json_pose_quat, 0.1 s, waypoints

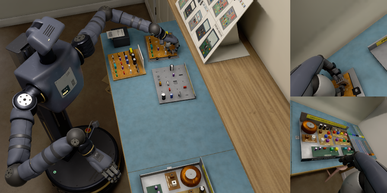R 544 -277 224, 0 0 -100, 100 0 0, 96, tips 15 -12 123, 21 106 124, 4 106 125, -13 107 122, -28 104 102. L 370 693 38, 3 2 -100, -73 -68 -4, 14, tips 13 -32 123, 21 -61 126, 6 -63 126, -10 -43 56, -22 -42 51. Base. Camera 1069 -729 1486, -35 53 -77, 87 50 -6
{"right": {"position": [0.544, -0.277, 0.224], "rotation": [0.000, -0.707, -0.707, 0.000], "gripper": 0.096, "thumb": [0.015, -0.012, 0.123], "index": [0.021, 0.106, 0.124], "middle": [0.004, 0.106, 0.125], "ring": [-0.013, 0.107, 0.122], "little": [-0.028, 0.104, 0.102]}, "left": {"position": [0.370, 0.693, 0.038], "rotation": [0.017, -0.916, 0.400, -0.008], "gripper": 0.014, "thumb": [0.013, -0.032, 0.123], "index": [0.021, -0.061, 0.126], "middle": [0.006, -0.063, 0.126], "ring": [-0.010, -0.043, 0.056], "little": [-0.022, -0.042, 0.051]}, "base": [0.000, 0.000, 0.000]}

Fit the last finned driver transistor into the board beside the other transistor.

{"right": {"position": [0.545, -0.277, 0.224]}, "left": {"position": [0.370, 0.693, 0.051], "rotation": [0.016, -0.914, 0.405, -0.008], "thumb": [0.014, -0.033, 0.124], "index": [0.022, -0.063, 0.126], "middle": [0.006, -0.062, 0.126], "ring": [-0.010, -0.042, 0.058], "little": [-0.022, -0.041, 0.052]}}
